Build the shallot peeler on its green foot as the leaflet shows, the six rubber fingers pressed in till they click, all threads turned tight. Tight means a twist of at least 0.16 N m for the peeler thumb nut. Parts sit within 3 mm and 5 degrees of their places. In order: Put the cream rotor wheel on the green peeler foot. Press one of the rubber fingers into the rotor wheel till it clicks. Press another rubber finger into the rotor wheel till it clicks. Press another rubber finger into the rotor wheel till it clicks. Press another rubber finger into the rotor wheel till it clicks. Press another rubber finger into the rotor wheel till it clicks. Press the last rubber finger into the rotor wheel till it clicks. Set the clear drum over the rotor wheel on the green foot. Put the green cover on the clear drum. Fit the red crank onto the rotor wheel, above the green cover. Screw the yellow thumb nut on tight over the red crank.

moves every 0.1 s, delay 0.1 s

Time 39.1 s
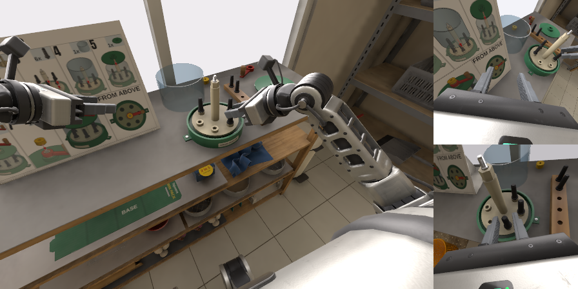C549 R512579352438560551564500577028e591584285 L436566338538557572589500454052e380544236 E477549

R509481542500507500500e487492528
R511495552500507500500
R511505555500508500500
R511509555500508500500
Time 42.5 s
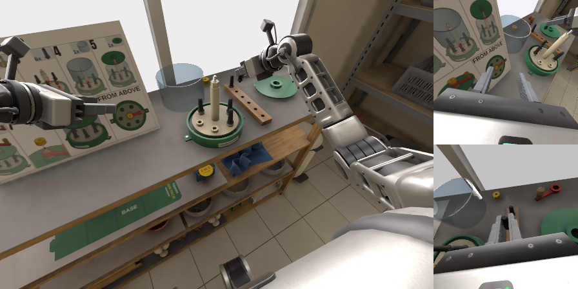C549 R521573395451559563579500562012e579575305 L436566338538557572589500454052e380544236 E477549

R501468461500496500500
R498479455500496500500
R496489451500496500500e514506485
R494499449500496500500e512511480
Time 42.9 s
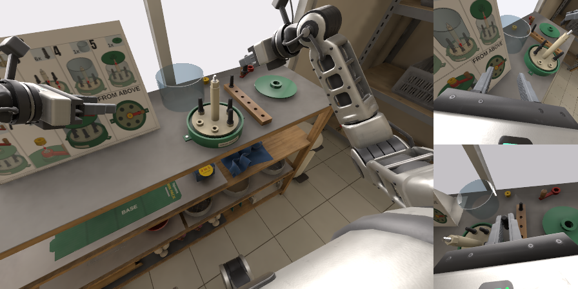C549 R521561377447559561575500566012e586575301 L436566338538557572589500454052e380544236 E477549

R493507449499496500500e511513477
R490511450499496500500
R485514452499496500500
R478517457499497500500
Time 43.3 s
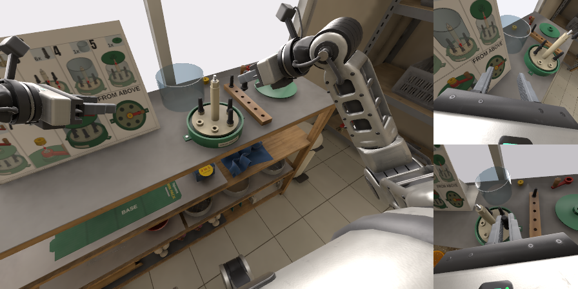C549 R517564355444560558571499570012e590581291 L436566338538557572589500454052e380544236 E477549

R470519464500497500500
R461520478500496500500
R456521493499496501500
R457521509500496501500
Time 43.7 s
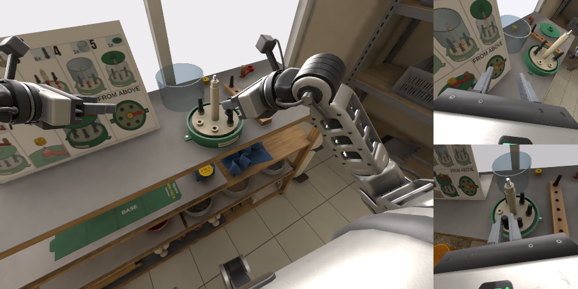C549 R503572343441560554568500574012e582587289 L436566338538557572589500454052e380544236 E477549

R462521519500496500500
R473519523500497500500
R484514521500498500500
R493507513
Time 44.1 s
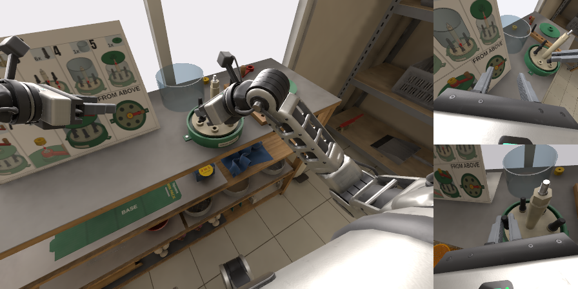C549 R488580350439560551564500577013e573588293 L436566338538557572589500454052e380544236 E477549

R498502505
hold
hold
R501505501
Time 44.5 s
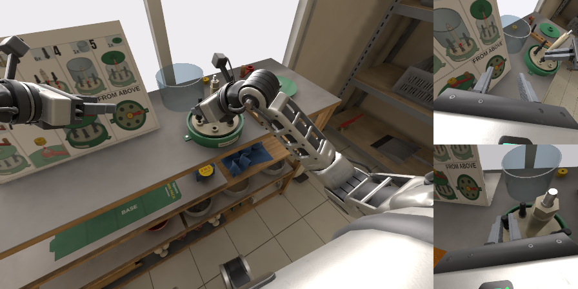C549 R487582353438560551564500577013e573588294 L436566338538557572589500454052e380544236 E477549

R500510502
R500512502
R500512501e501505491
R501516499e501505490
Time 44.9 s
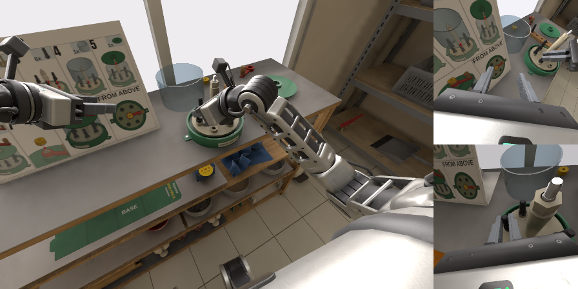C549 R487585353438558552564500577013e573590292 L436566338538557573589500454052e380544236 E477549

R500520499e502505492
R500519500e502504495
R500514500497499498500
R500508500
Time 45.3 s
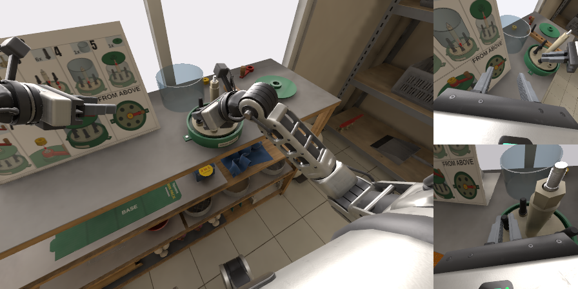C549 R487586354437557553564499577013e574591290 L436566338538557573589500454052e380544236 E477549

R500501500
R500500500
hold
hold
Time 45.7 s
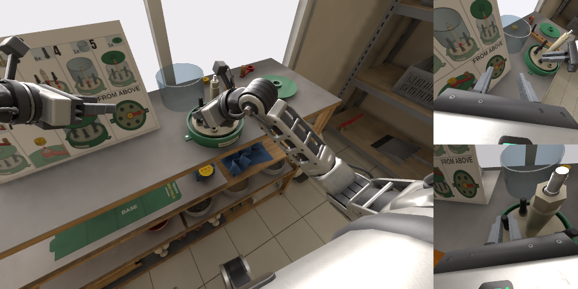C549 R487586353438559551563500577013e573590291 L436566338538557572589500454052e380544236 E477549

hold
R500500500500500500513
hold
hold
hold
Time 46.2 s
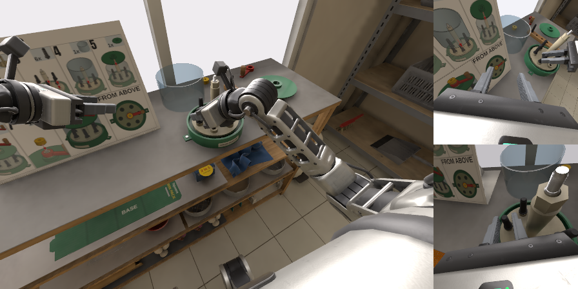C549 R487586353437559551563500578026e573590291 L436566338538557572589500454052e380544236 E477549

R501498499
R504489496
R509481492500501500500
R516480482500502500500
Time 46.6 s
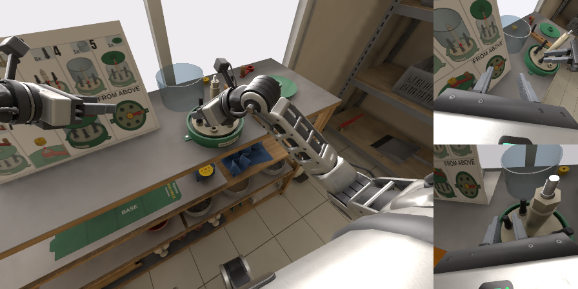C549 R489581351438559551564500577026e574589292 L436566338538557572589500454052e380544236 E477549

R524482474500504500503
R535485477500505500500
R543488488500505499500
R544491507499505499500e529490488
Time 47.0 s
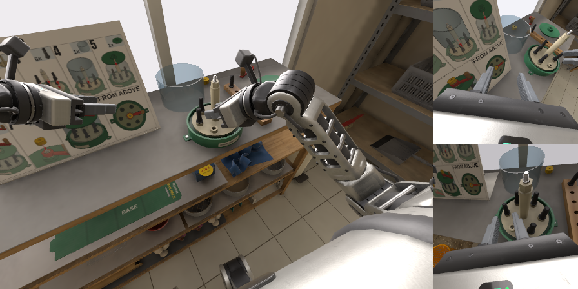C549 R501575343441559555568500573029e582588288 L436566338538557572589500454052e380544236 E477549

R539493525499505500500
R530495539500506500500
R520495547500506500500
R512495551500506500500
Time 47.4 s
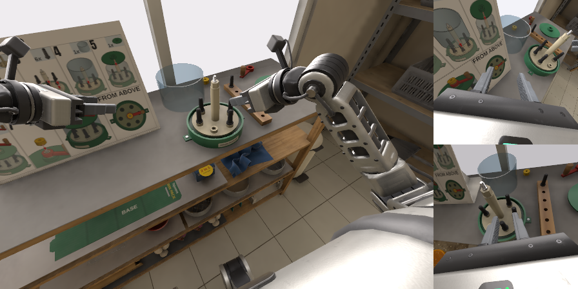C549 R516572358446560559574500567029e590582288 L436566338538557573589500454052e380544236 E477549

R508497552500505500500
R506498552501505500500
R504500552501506500500
R501505552500506500500
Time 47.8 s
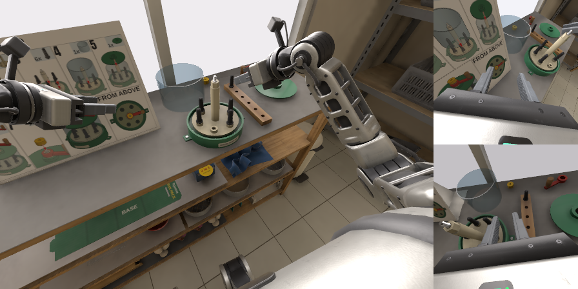C549 R519571380451559564579500561029e584578299 L436566338538557572589500454052e380544236 E477549

R499510551500506500500
R497517548500506500500e473497518
R496522544501505499500
R494523534501504499500
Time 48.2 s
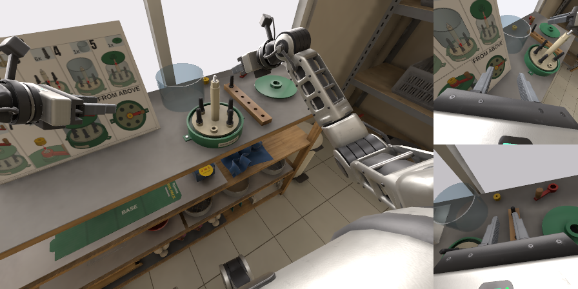C549 R519577402456560567584500554029e574576308 L436566338538557572589500454052e380544236 E477549

R495520523501504500500
R496512511
R498504503
hold
